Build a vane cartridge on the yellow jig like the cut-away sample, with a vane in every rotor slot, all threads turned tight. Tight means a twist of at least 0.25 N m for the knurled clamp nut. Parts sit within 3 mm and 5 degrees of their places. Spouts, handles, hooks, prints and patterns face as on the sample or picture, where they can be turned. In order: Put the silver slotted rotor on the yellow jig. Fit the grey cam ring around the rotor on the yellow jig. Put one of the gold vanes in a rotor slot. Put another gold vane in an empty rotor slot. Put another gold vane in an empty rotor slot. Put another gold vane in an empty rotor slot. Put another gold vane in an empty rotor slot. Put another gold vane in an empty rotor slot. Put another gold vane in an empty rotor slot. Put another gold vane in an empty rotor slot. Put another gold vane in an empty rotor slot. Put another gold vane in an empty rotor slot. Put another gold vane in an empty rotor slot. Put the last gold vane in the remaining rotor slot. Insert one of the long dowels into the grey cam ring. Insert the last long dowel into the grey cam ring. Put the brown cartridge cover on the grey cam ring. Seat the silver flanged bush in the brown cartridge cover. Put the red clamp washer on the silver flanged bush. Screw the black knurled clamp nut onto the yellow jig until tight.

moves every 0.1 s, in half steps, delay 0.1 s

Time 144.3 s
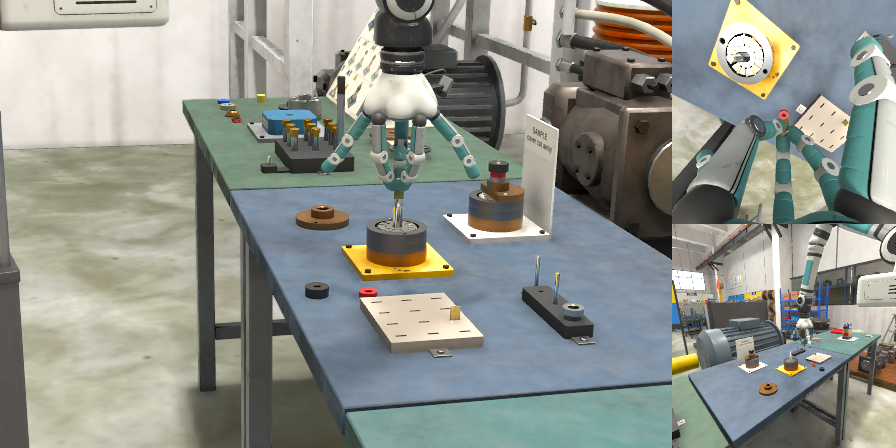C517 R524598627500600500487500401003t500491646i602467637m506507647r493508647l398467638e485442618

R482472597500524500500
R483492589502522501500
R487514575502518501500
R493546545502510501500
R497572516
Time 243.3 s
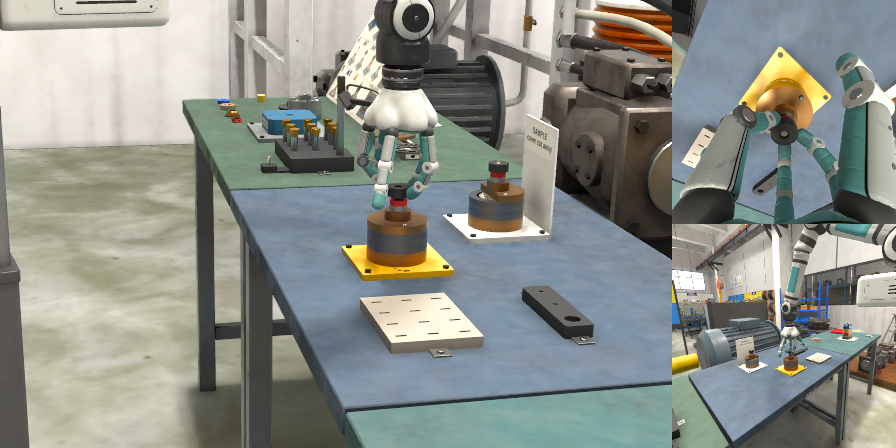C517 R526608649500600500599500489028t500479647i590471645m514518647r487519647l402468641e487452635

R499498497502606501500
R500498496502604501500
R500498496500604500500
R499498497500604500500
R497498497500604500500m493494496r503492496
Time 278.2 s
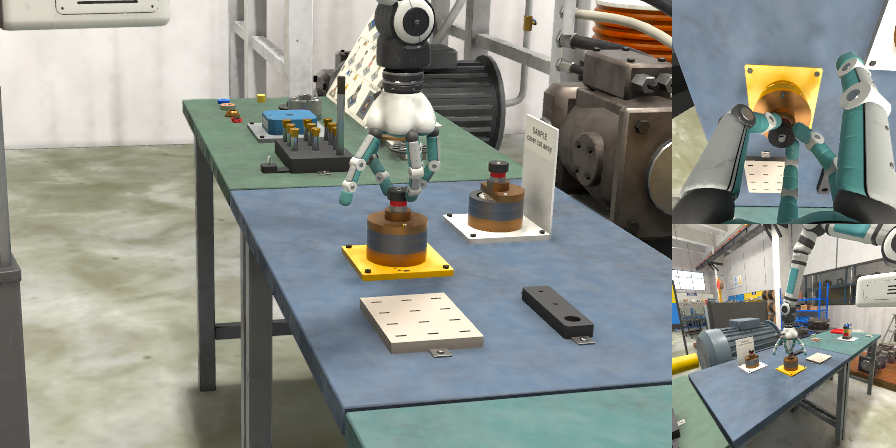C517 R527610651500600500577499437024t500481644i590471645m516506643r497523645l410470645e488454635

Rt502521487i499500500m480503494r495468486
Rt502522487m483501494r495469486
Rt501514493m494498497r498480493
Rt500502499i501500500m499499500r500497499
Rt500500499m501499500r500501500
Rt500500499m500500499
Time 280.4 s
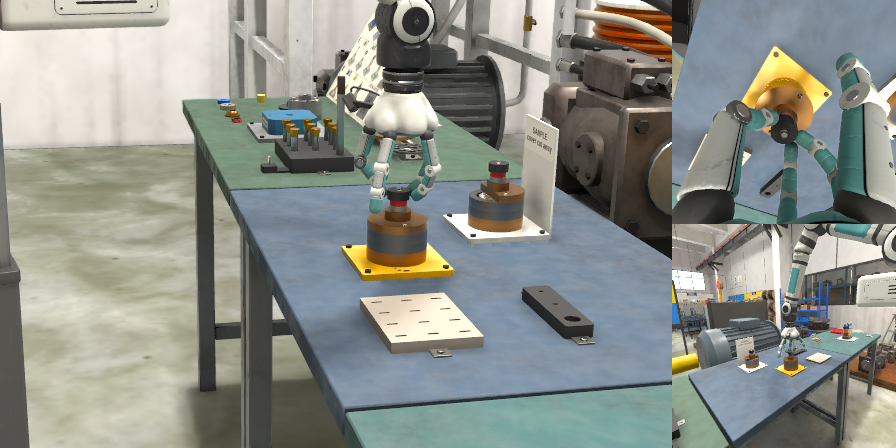C517 R526609649500600500600500497033t500476645i590471645m513518644r493526645l411471645e488453634

Rt500501500m501491498
Rm502490497
R496500498t500502500m503489497
Rt500498501i523492484m503501501r493494501l476493484
Rt500497501m503503502r494492501
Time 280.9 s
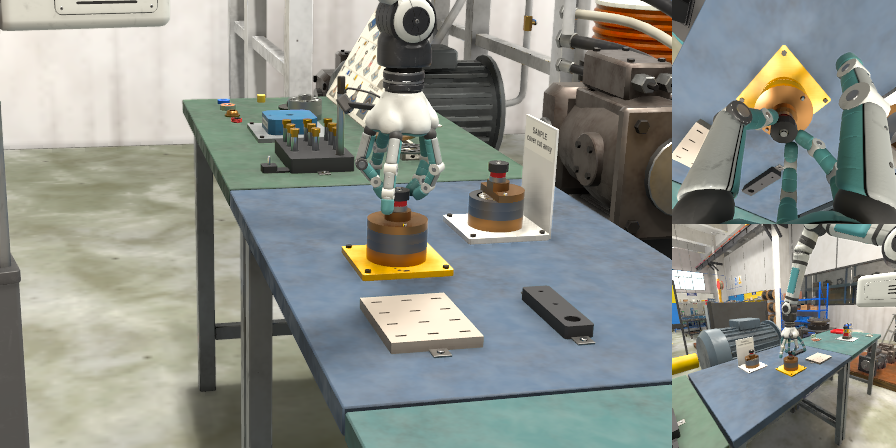C517 R527609649500600500600500508033t500475646i591471645m514517645r493526645l410471645e488453634

hold
Rr500495500
Rt500503499m498499499r500498499l498499498
Rt500515493i498501501m492490495r506490494l503501503
Rt500524486i495502504m487483489r512483488l505501505
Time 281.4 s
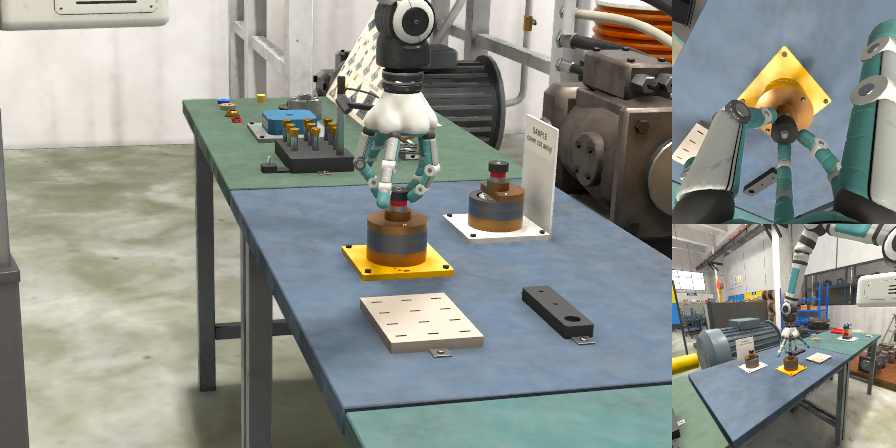C517 R526610649500600500600500507033t500474646i613463630m515520646r487519646l388464629e488453634

Rt500524485i494502505m486481487r514480486l506502505
Rt500519489i494502505m489485490r512484489l506502505
Ri494502505r512484489l506502505
R499496497500504500500i494502505m488485489l506502505
R499496497500514500500t500520488i494502504m488484489r512483488l506502504
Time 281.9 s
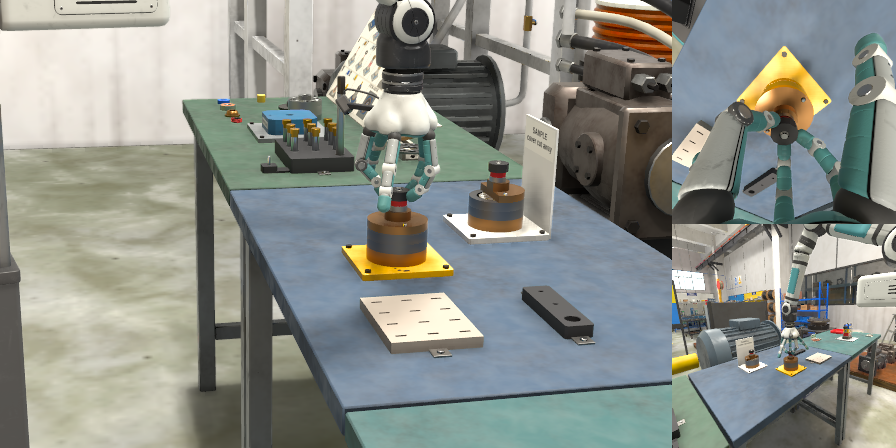C517 R526610649500600500600500507027t500479644i604466637m513518645r488517645l395466637e488454635

R498496499500528500500i494502504m487484489l504501503
R499496497500544500500i494502504l502501501
R499496497500554500500t500522487i493502504m484484487r512480487l503501502
R498496499500558500500t500522486m482485486r509479487l502501501
R497496501501554498500m480486486r506478487l503501502
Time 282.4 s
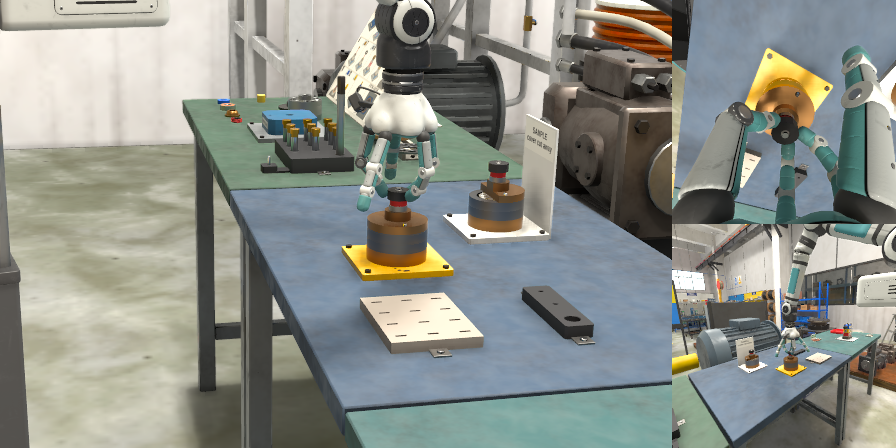C517 R526610649500600500596500471027t500479644i594469643m518515645r494520645l402468641e488454634

R500496500501542498500i497501501m478488487r503477488
R501496498500530500500m477489487r502475488l503501501
Ri497501501m478491488r502474487l501500500
Rm478493488r501473486l501500501
Rt501521487m478493489l504501502
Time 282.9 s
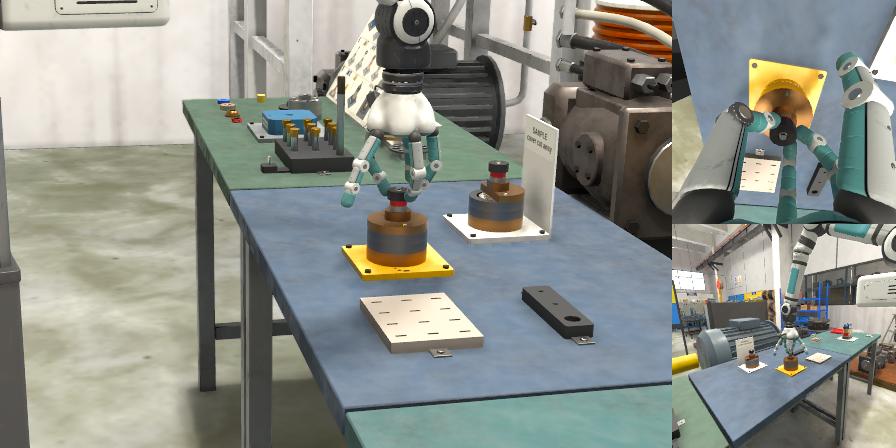C517 R526610650500600500585500447026t500479644i590471645m517512644r495521645l405469643e488454635

Rt501521487m478494489r501472486l502501501
Rt501513493m489493494r504483492l500500499
Rt500502499m498499499r500497499l496499498
Rt500499500m501500500r500501500
Rm500501500r499500500
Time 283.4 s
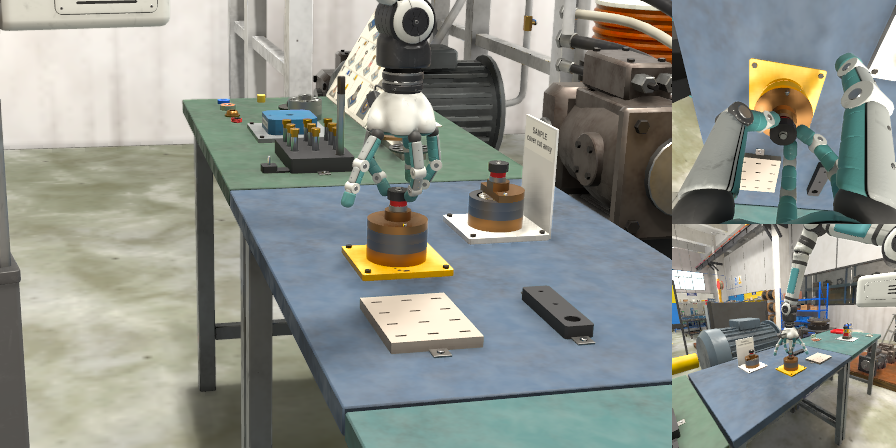C517 R526610649500600500584500446028t500478644i589471645m518512644r495522645l405469643e488453635

Rr498500500
Rt500500499m499501499r498500499
Rt500497499m500504499r496503500
Rt500496499m501505499r496504500
Rr498503501
Rt500499501i503499499m501503501r498501501l498499499
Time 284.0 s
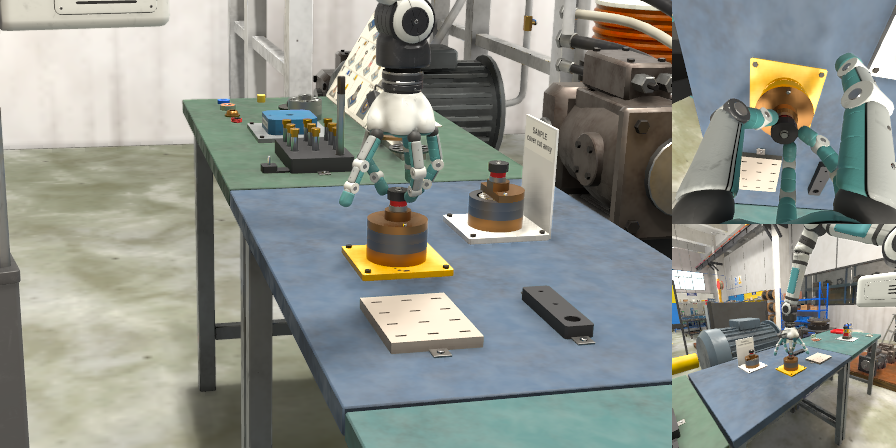C517 R526610649500600500584500446035t500474644i589471645m519516644r491525645l404469642e488453635

Rt500499502i512496493m500505502r495501501l491497494
Rt500498502i513496492m499506502r493500501l488496491
R498498499t500497502i513496492m499505502r494500501
Ri511496492m499504501r496500500l493498494
Rt500498501i509497493l494498494
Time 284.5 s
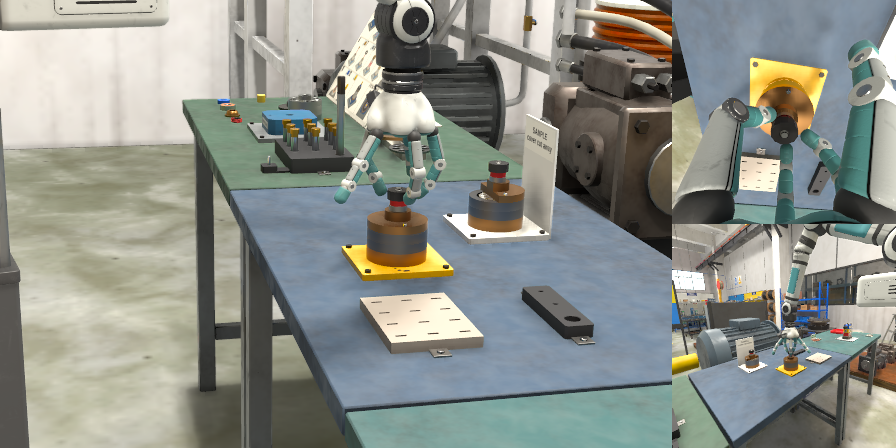C517 R526610649500600500584500446043t500471646i602467638m519523646r485526646l394466635e488453635

Ri507498494r498500500l496499497
Rl496499496
Rt500510502i491503506m495494501r503493501l499500499
Rt500514500i485505511m494492499r505492499l515504511
Rt500519494i485505510m491488493r509487493l515504511
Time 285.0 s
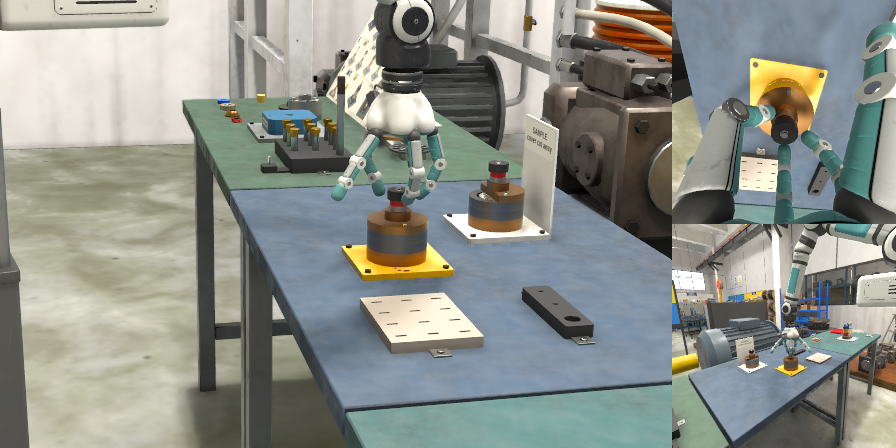C517 R526610649500600500584500446043t500471648i610465632m518524647r482525647l390465631e488453635

Rt500523490i484505509m491488493r509488493l515505510
Rt500524488i484505508m491488492r509488492l516505509
Rt500523488i484505507m492487492r509488492l516505508
Rt500523487i483505506l517505507
Ri483505505l517506506
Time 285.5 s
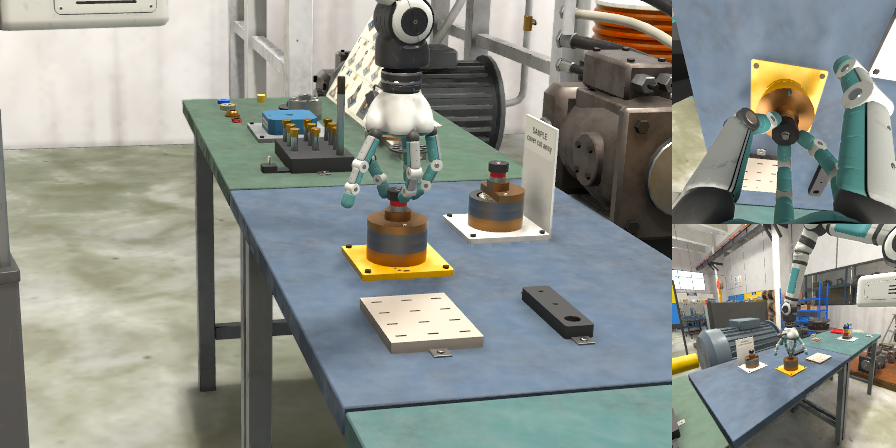C517 R526610649500600500584500446028t500481648i585473646m513520645r487519645l413471647e488453635

Ri483506504l517506505
Ri483506503l517506504
Ri483506502l517506503
Ri483505501l518506502
hold
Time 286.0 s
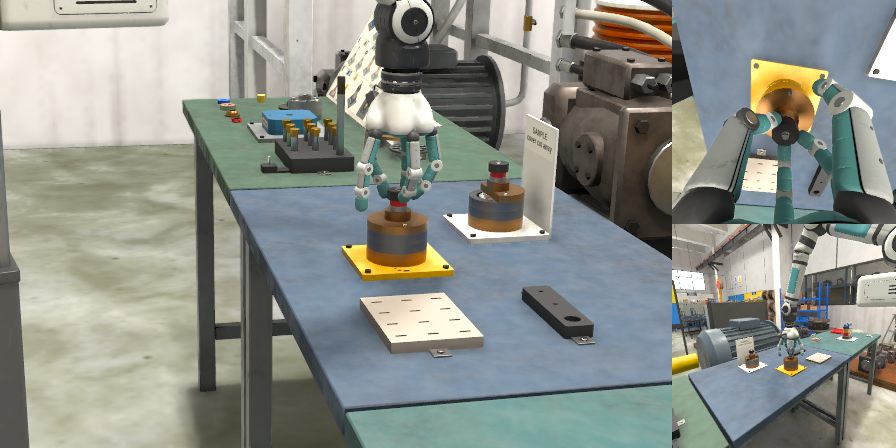C517 R526610649500600500584500446028t500481648i559481653m513520645r487519645l438480654e488453635

Ri499500498l493498498
Ri483506498l517505499
Ri483506498
Ri483505497l517505499
Ri484505496l517506497
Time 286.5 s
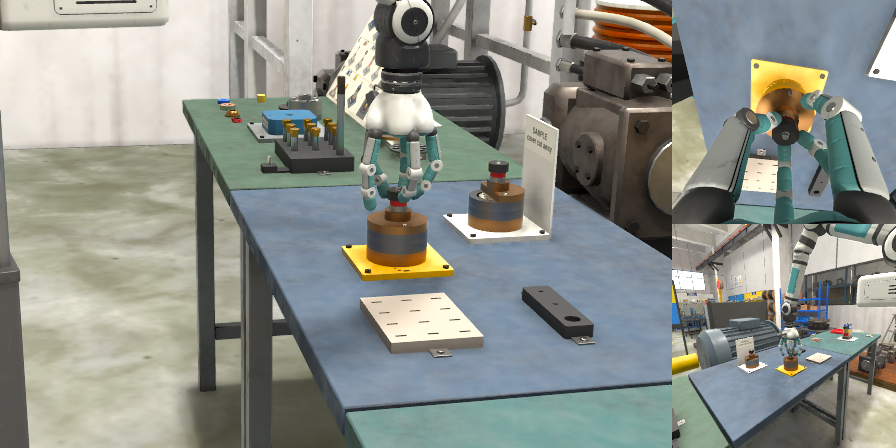C517 R526610649500600500584500446028t500481648i539487652m513520645r487519645l457486655e488453635

Ri484505495l517506496
Ri485505494l517505495
Ri485505493l516505494
Ri485505492l516505493
hold
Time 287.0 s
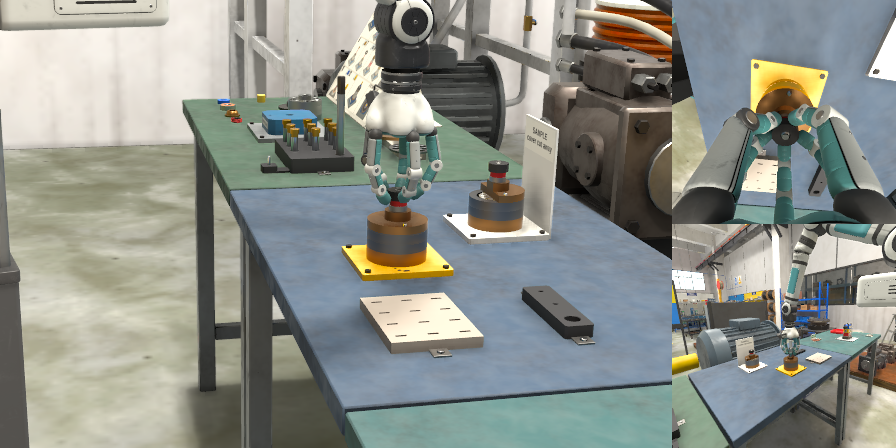C517 R526610649500600500584500446028t500481648i521493646m513520645r487519645l479493650e488453635

Rl515505492
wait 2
R504496495501512498500l514505493
R504496495501528498500
R503496497501542498500
R503496497500552500500i486506493m490487491r506486492l514503493
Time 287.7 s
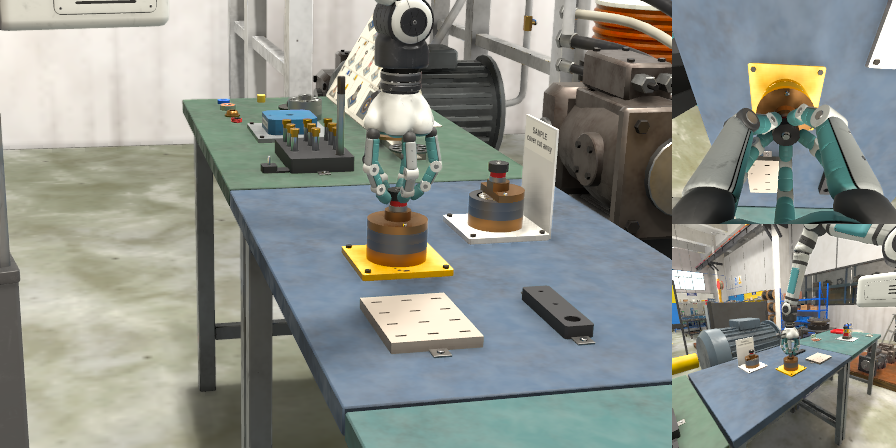C517 R525610649500600500576500435028t500482648i520492646m516519645r489520644l481495649e488453635

R504496495500548500500i487508493m487488491r504484492l514501494
R506496496501536498500t500521488i488510493m484490492r501483493l512498495
R506496496501522498500
hold
hold
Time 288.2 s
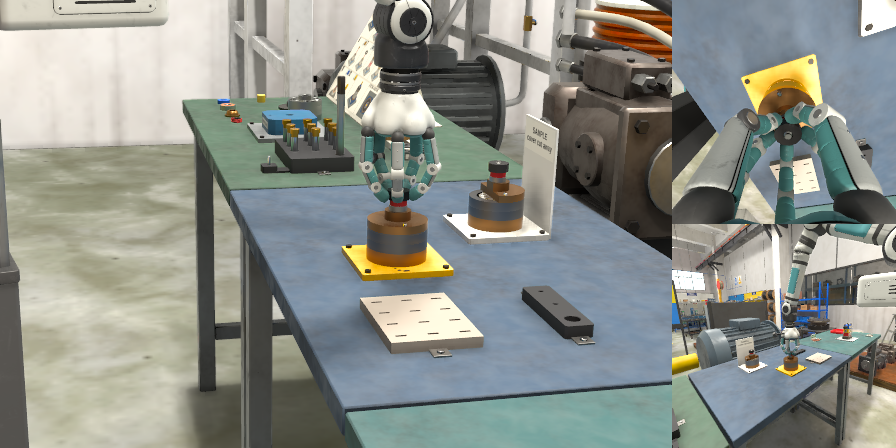C517 R525610650499600500553501415028t500483647i520489646m520517645r490520644l482497648e488454635

Rt500516491i492506496m489491494r504489495l506498498
Rt500505498i497503499m495498499r501496499l503499499
Rt500499500i500501500m500501500r500501500l501500500
Ri499501500l500501500
Rt500500499m500502500r499501500l501500500
Rt500501499r499501500
Rt500498499i522496506m500505501r496503501l469489506
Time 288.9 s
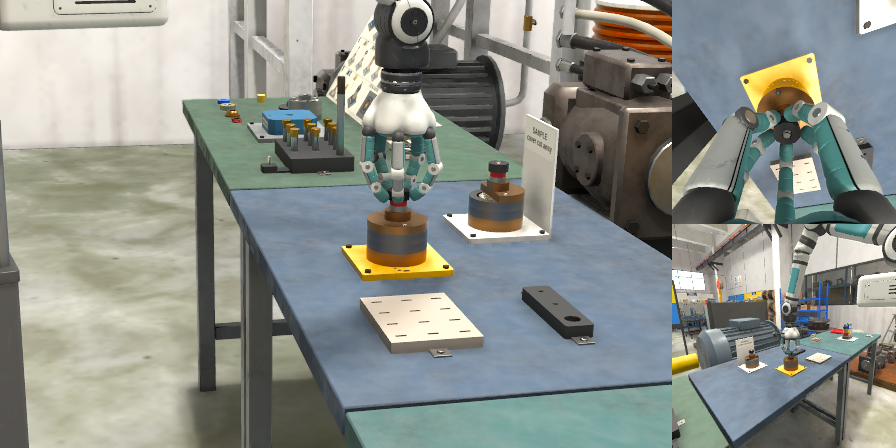C517 R525610649499600500552501415032t500479648i520486647m521517646r489521644l481497649e488453634

Rt500490498i564484500m501509501r493507502l430475496
Rt500486497i571483494m502511500r491509501l424473488
Rt500486498i556486487m504512500r490510501l442479480
Rt500490500i536491482m505511500r491510501l473491486
Rt500496501m503507501r495506501l484494488
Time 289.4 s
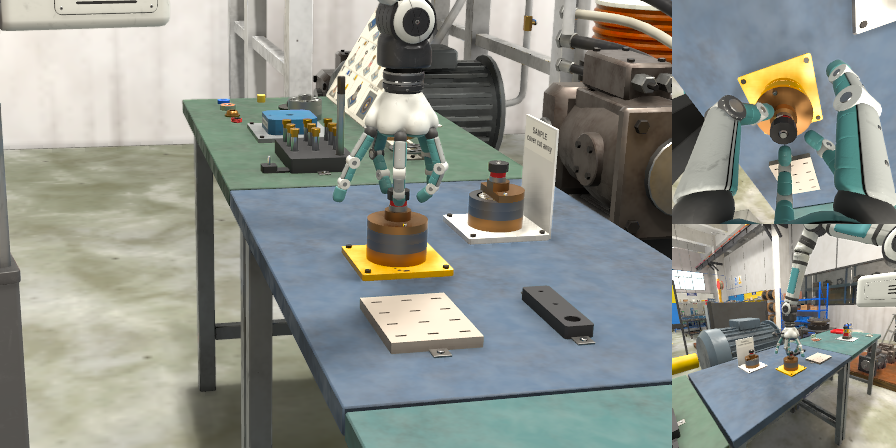C517 R526610649500600500552500414055t500465646i588470646m523529646r480529646l406470644e488453634

Ri512496491m501503500l491497493
Ri509497493m499500500r500499500l492497493
Rm499498500r501498500l495498495
Ri504499497m499498500
Rm498498500r502498500l496499496
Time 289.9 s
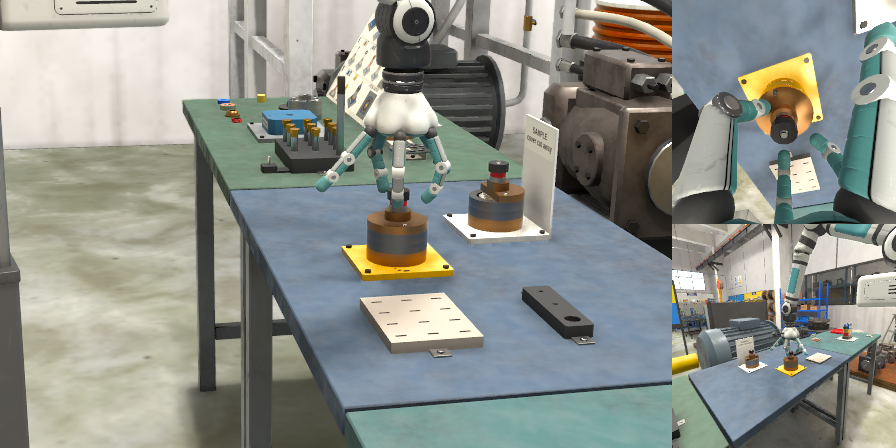C517 R526610649500600500552500414067t500461647i612463630m525534647r475534647l390464632e488453634

R498494499l498499498
R498486499m499499500
R499468497l497499498
R499448497l496499496
R499426497l497499497
